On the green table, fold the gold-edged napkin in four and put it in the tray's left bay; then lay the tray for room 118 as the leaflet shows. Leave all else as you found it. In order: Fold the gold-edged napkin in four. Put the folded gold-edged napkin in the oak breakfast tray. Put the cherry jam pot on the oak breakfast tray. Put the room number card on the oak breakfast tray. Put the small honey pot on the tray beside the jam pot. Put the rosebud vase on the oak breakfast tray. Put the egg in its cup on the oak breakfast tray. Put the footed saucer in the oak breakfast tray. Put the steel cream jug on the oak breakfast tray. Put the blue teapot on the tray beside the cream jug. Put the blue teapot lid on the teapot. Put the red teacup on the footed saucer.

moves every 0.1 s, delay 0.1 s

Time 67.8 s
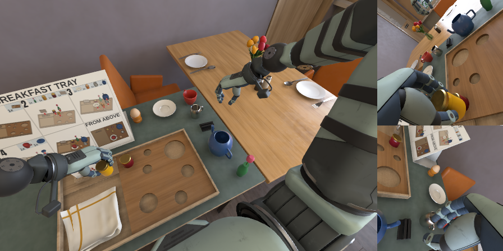C552 R533600353500600500408500539020t513523605i518556606m503555605r490556602e559508291 L439614295508599510437512423027t512481604i518442605m503441605r489447602e381547215 E474553

Lt503480495 B499459500
L498500498500500500500 B500466500
B500473500
B500482500
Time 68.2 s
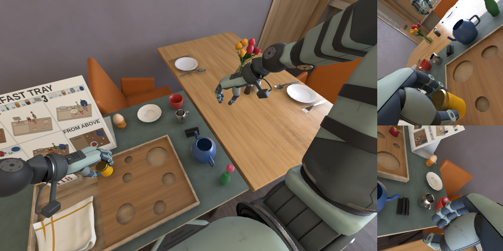C552 R533600353500600500408500539020t513523605i518556606m503555605r490556602e560508292 L439615295508599510437512423027t513481604i518442605m503442605r489447602e382547215 E474553

B500491500
hold
hold
hold
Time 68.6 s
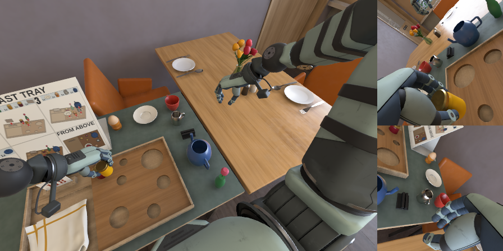C552 R533600353500600500408500539020t513523605i518556606m503555605r490556602e562508292 L439615295508599510437512423027t513481605i518442605m503442605r489447602e383547216 E474553

hold
hold
hold
hold
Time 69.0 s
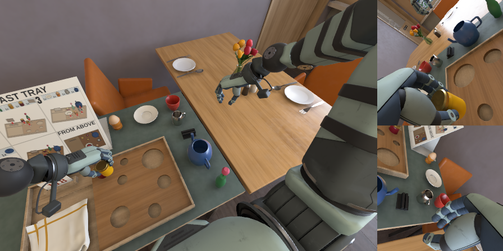C552 R533600353500600500408500539020t513523605i518556606m503555605r490556602e562508292 L439615295508599510437512423027t513481605i518442605m503442605r489447602e384547217 E474553

hold
L501512500
L503525501500501500500
L505535501
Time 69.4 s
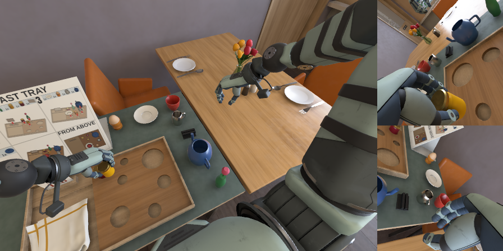C552 R533600353500600500408500539020t513523605i518556606m503555605r490556602e562508293 L439618296508599509437512423027t513481605i518442605m503442605r489447602e384548218 E474553

L505538501501501500500
L504531501
L502521500
L502510499
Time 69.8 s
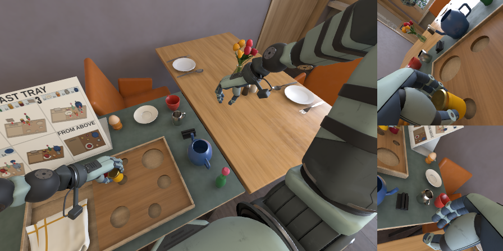C552 R533600353500600500408500539020t513523605i518556606m503555605r490556602e562508292 L441633297508599510436513424027t513481605i518442605m503442605r489447602e383554224 E474553

L501502499t501480494i499513496m501506499
hold
hold
L503503499498500500500
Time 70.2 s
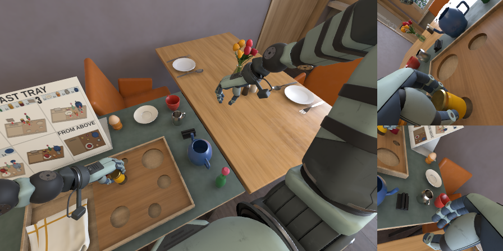C552 R533600353500600500408500539020t513523605i518556606m503555605r490556602e562508292 L441634297508599510436513424027t513481604i518442605m504441606r489447602e383555226 E474553

L505507499497500500500
L504508500
L501507500
L500507499
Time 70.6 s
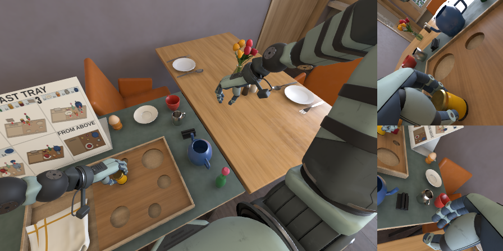C552 R533600353500600500408500539020t513523605i518556606m503555605r490556602e562508292 L443637297508599507436511424027t513481604i518442605m504441606r489447602e383556229 E474553

L500507498
hold
L501501499
hold
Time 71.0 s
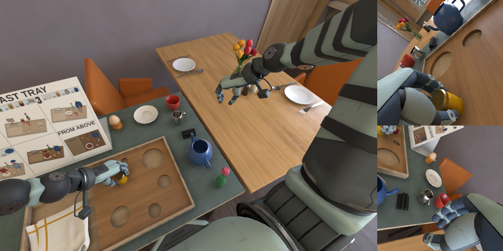C552 R533600353500600500408500539020t513523605i518556606m503555605r490556602e562508292 L443640297508599507436511424027t513481604i518442605m504441606r489447602e383557230 E474553

hold
Lt501485496i499509497m500505498
Lt500495499i500503499m500502499
Lt500501500i500499500m500499500
Lr500499500
Li500499500m500499500r500498500
Lt500501500i500499500m500499500
Lt500503500i500497500m500497500r500496500
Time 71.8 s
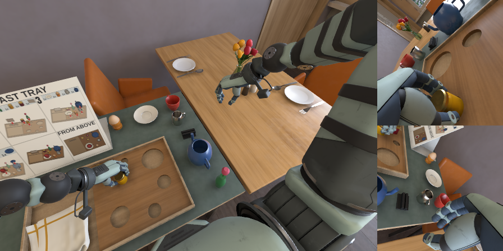C552 R533600353500600500408500539020t513523605i518556606m503555605r490556602e562508292 L443640297508599507436511424031t513483605i518440605m504439606r489446602e383557230 E474553

Lt500506500i500493500m500493500r500491500
Lt500508500i500491500m500491500r500490500
Lt500508500i500491500m500492500r500486500
Lt500505500i500495500
hold
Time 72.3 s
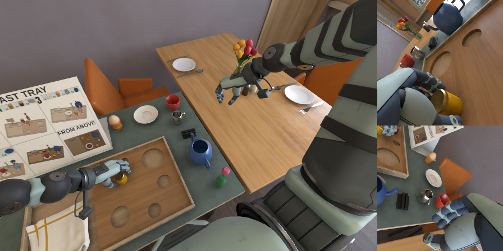C552 R533600353500600500408500539020t513523605i518556606m503555605r490556602e562508292 L443640297508599507436511424048t513491605i518431605m504431606r489435602e383557230 E474553

hold
hold
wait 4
L500489499
L501477499
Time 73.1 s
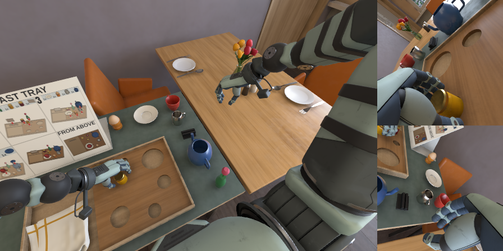C552 R533600353500600500408500539020t513523605i518556606m503555605r490556602e562508292 L443640297508599507436511424052t513493605i518429605m504429606r489428602e383557230 E474553

L508468499500501500500e503484495
L516463499499502501500t500497500i500502500m500502500r500502500e506480501
L526461499499503501500t500495500e511474508
L534462498499503500500t500489499i499506500m500503499r500502500
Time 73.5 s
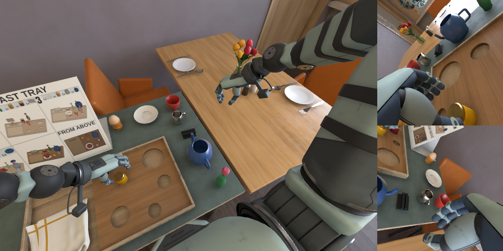C552 R533600353500600500408500539020t513523605i518556606m503555605r490556602e562508293 L446627297508599507435510425051t513493605i518429605m504429606r489429602e385551228 E474553

L538464498499503500500t500498500i500502500m500501499
L540466498499504501500t500502500
L544473498499505501500i500498500
L548481498498505500500
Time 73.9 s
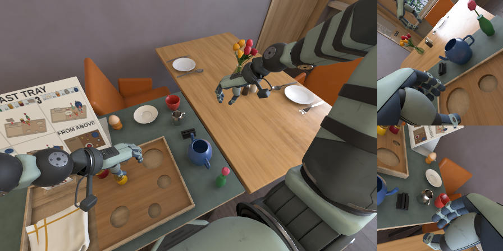C552 R533600353500600500408500539020t513523605i518556606m503555605r490556602e562508292 L462611296507600505431508428043t513487604i518433605m504431605r489430602e393537234 E474553

L551489498498505500500
L552494498499505501500
L552495498500505501500e538489532
L552496497499505500500
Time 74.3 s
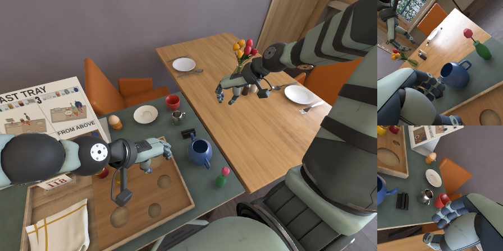C552 R533600353500600500408500539020t513523605i518556606m503555605r490556602e562508292 L483606296505600502426505433046t513490604i518431605m504431605r489431602e408527248 E474553

L551497497499505500500
L549497497499505501500
L547499497499505501500
L544501497499505500500
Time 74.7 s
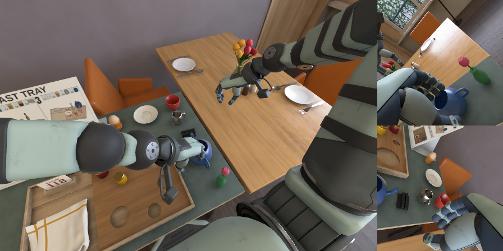C552 R533600353500600500408500539020t513523605i518556606m503555605r490556602e562508292 L506605295504600499421503439046t513490604i518431605m504431605r489431602e427523259 E474553

L539503498500504500500
L535504498500504500500
L527504498500503500500
L519503498500502500500
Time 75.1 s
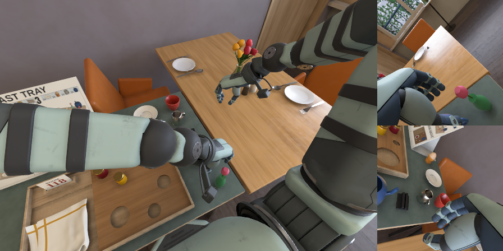C552 R533600353500600500408500539020t513523605i518556606m503555605r490556602e561508292 L524606295503600498417501444046t513490604i518431605m504431605r489431602e443523265 E474553

L509501498
hold
hold
hold
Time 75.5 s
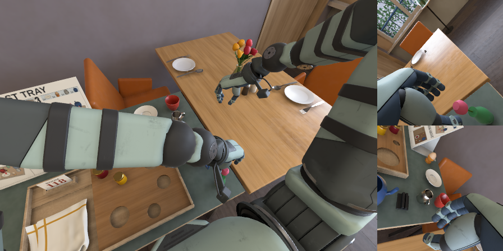C552 R533600353500600500408500539020t513523605i518556606m503555605r490556602e561508292 L529607295503600497416501446046t513490604i518431605m504431605r489431602e447524267 E474553

hold
hold
L499500499
hold
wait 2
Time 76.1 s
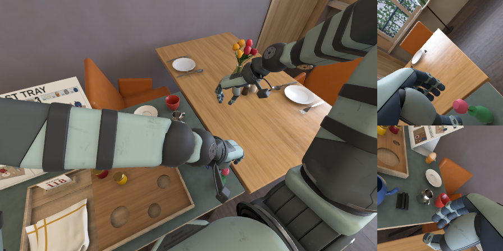C552 R533600353500600500408500539020t513523605i518556606m503555605r490556602e561508292 L529607295503600498416501446046t513490604i518431605m504431605r489431602e447524267 E474553

L502510499t500496500i500504500m500503500r500504500
L503521499t500495500i500505500m500504500r500505500
L503528499t500496500m500504500e507518515
L501530499t500497500m500501500
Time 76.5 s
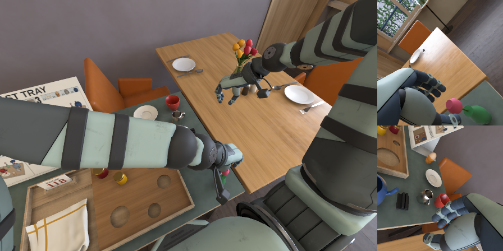C552 R533600353500600500408500539020t513523605i518556606m503555605r490556602e561508292 L530613295503600497416501446039t513486604i518435605m504434605r489434602e449527269 E474553

L499530499t500490499i500505500m500502500r500501500
L499529498t500498500i500502500m500502500r500502500
L499523498t500497500i500505500m500504500r500505500
L500516499t500497500i500505500m500504500r500505500
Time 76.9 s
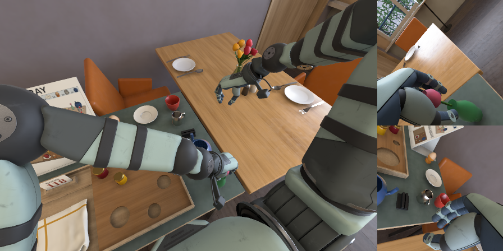C553 R533600353500600500408500539020t513523605i518556606m503555605r490556602e561508292 L530627295503600497416501446031t513481604i518439605m504436605r489436602e452535274 E474553

L500508499i500505500m500504500r500505500
L500502499i500505500m500504500r500505500
Lt500497500i500505500m500504500r500505500
L499499499t500497500i500505500m500504500r500505500
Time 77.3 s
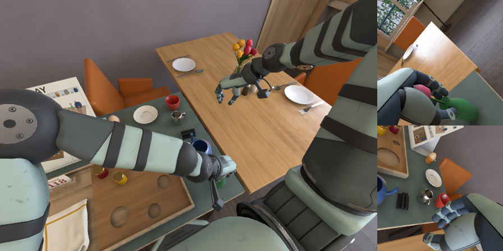C552 R533600353500600500408500539020t513523605i518556606m503555605r490556602e561508292 L530630295503600497416501446022t513478604i518445605m504442605r489443602e453538276 E474553

Lt500497500i500505500m500504500r500505500
Lt500497500i500505500m500504500r500505500
Lt500501500i500501500m499504500r500505500
Lm499504500r500505500
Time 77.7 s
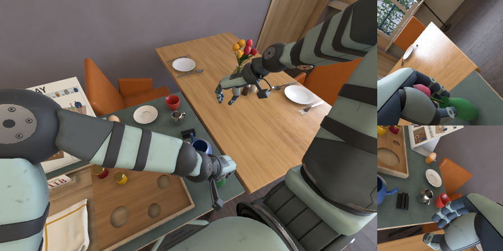C552 R533600353500600500408500539020t513523605i518556606m503555605r490556602e561508292 L530630295503600497416501446016t513476605i518449606m504446605r489449602e453538276 E474553

Lm500504501r500506500
Lm500504501r500506500
Lm500505500
Lm500506499
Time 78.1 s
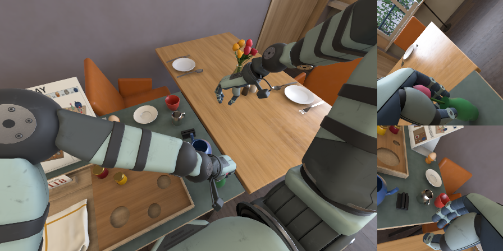C552 R533600353500600500408500539020t513523605i518556606m503555605r490556602e561508292 L530630295503600497416501446016t513478605i518449606m503451606r489456603e453537276 E474553

L499498498t500493499i500504499m500502499
L496489498t500487497i500507498m500502498r500499500
L491480499t500489497i500505498m500501498
L476476499t501489497i499506498m501503498
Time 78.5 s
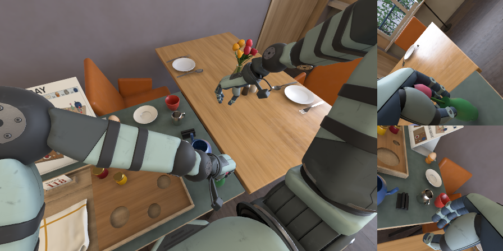C553 R533600353500600500408500539020t513523605i518556606m503555605r490556602e561508292 L528627295503600498416501446012t513476604i518450605m503452606r489457602e452536275 E474553

L460477500t501488496i499508497m501505498
L452479500t501486496i499509497e452489483
L450482500t501485495i499510496m500506497
L449487500t502483494i499511496m500507497
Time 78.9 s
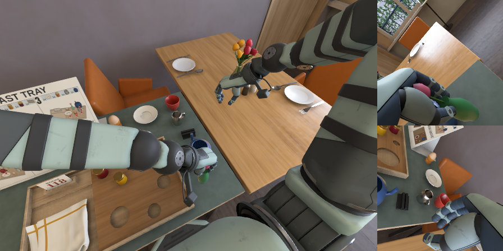C552 R533600353500600500408500539020t513523605i518556606m503555605r490556602e561508292 L511617295503600498416501446012t513475604i518450605m503451606r489456602e436529269 E474553

L449492500t502482494i500512496
L449496500
L448498501
L448499506499500501500
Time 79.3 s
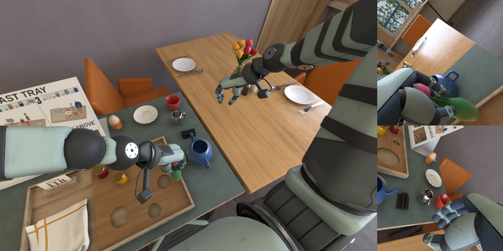C552 R533600353500600500408500539020t513523605i518556606m503555605r490556602e562508292 L489615296503600498416502446011t513475604i519451605m503452605r489456602e416528258 E474553

L449500511e469511477
L451500516e474513481
L453500519
L456502519
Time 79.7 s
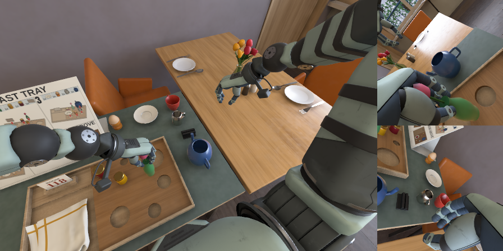C552 R533600353500600500408500539020t513523605i518556606m503555605r490556602e562508292 L467614301503600497416501446011t513475604i519451605m503452605r489456602e402533247 E474553

L460505518
L464507516
L468508514
L471510512
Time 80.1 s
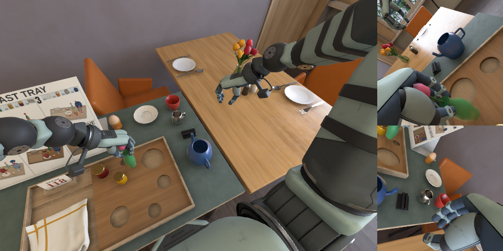C552 R533600353500600500408500539020t513523605i518556606m503555605r490556602e562508292 L452617308503600497416501446011t513475604i519451605m503452605r489456602e397536244 E474553

L474510511
L479508509
L484506506
L492503502
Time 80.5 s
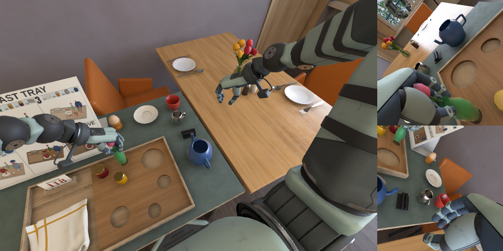C552 R533600353500600500408500539020t513523605i518556606m503555605r490556602e562508292 L440621314503600497416501446011t513475604i519451605m503452605r489456602e396540245 E474553

L498500500
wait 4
L501499499
hold
hold
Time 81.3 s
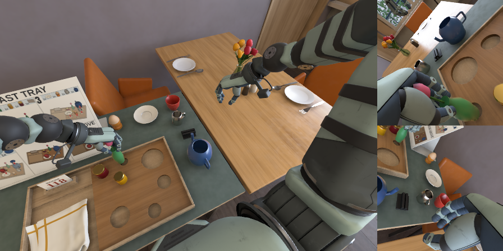C552 R533600353500600500408500539020t513523605i518556606m503555605r490556602e562508292 L439622314503600497416501446011t513475604i519451605m503452605r489456602e396541245 E474553

hold
L502503498502500499500
L504508497504500498500i498512495
L502509498503500498500
L500508499
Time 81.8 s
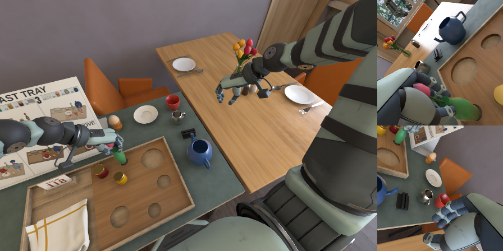C552 R533600353500600500408500539020t513523605i518556606m503555605r490556602e562508292 L440624314504600500416504446011t513475604i519451605m503452605r489456602e395542244 E474553

L500508499
L501507499
L500504499
hold
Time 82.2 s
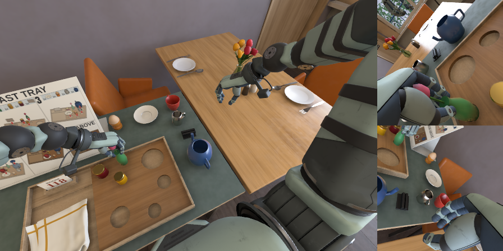C552 R533600353500600500408500539020t513523605i518556606m503555605r490556602e562508292 L440627314505600501416505446011t513475604i518451605m503452605r489456602e394544245 E474553

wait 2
Lt501486495i499509496m501504498
Lt500495499i500503499m500501499
Lt500501500i500499500m500499500
Lr500499500
Lt500501500m500499500r500498500
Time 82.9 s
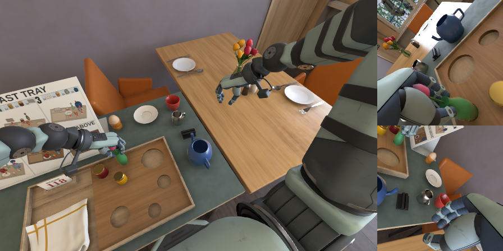C552 R533600353500600500408500539020t513523605i518556606m503555605r490556602e562508292 L440628314505600501416505446014t513477604i518449605m503451605r489456602e394544246 E474553

Li500499500m500499500r500498500
Lt500503500i500497500m500497500r500496500
Lt500506500i500492500m500492500r500493500
Lt500509500i500490500m500488500r500486500
Lt500510500i500489500m501487500r500484500
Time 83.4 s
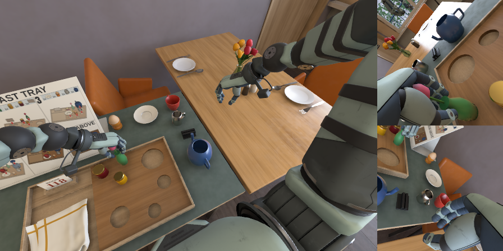C552 R533600353500600500408500539020t513523605i518556606m503555605r490556602e562508292 L440628314505600501416505446024t513481604i518444605m503446605r489450602e394544246 E474553

Lt500510500i500490500m501488500
Lt500506500i500493500r500490500
Lt500502500r500493500
hold
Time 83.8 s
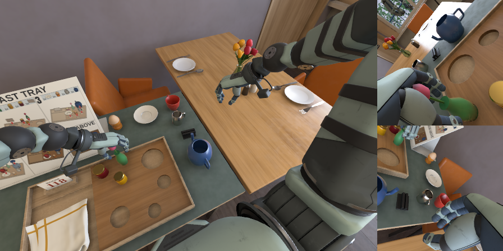C552 R533600353500600500408500539020t513523605i518556606m503555605r490556602e562508292 L440628314505600501416505446046t513491604i518432606m503432605r489434602e394544246 E474553

Lt500499500
hold
hold
R489501500t500497500i500503500m500503500r500502500e488500506 L500490499
R477504501t500494500i500506500m500506500r500506500e477501510 L500479499e500493494
